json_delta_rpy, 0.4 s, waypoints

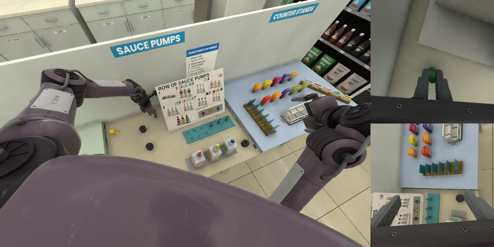R 494 -289 1192, 64 0 -77, -58 -65 -49, 110. L 545 380 833, 20 -15 -97, -61 -79 0, 10. Base. Camera 119 22 1581, 47 15 -87, 31 -95 0

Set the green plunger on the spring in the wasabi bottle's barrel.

{"right": {"position": {"x": 0.1, "y": 0.0, "z": 0.0}, "rotation": {"roll": 0.1, "pitch": 0.0, "yaw": 0.0}}, "left": {"position": {"x": -3.3, "y": -1.0, "z": 15.5}, "rotation": {"roll": 0.2, "pitch": 0.1, "yaw": 0.3}, "grip": 0.00}, "base": {"forward": 0.0, "left": 0.1, "turn_left": 0.0}}
